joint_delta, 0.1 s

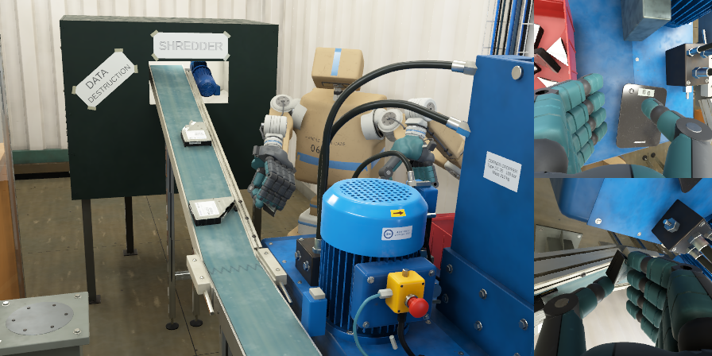R joints 67 -8 88 0 -97 -47, 749 46 152, 65 25 -72, 15 88 44, 19, tips 0 -27 180, 43 17 184, 14 17 184, -14 17 184, -43 17 184. L joints 50 69 104 -110 108 -19, 607 429 198, 42 -1 -91, 63 -72 30, 56, tips 0 43 180, 43 -39 184, 14 -39 184, -14 -39 184, -43 -39 184. Torso joints 245. Camera 2260 835 742, -85 -44 -29, -47 88 3

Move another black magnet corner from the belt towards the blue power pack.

R477499479577554441485t500510497i500496498m500495499r500495498l500495498 L506479500496494593501t500501500i500500500m500500500r500500500l500500500
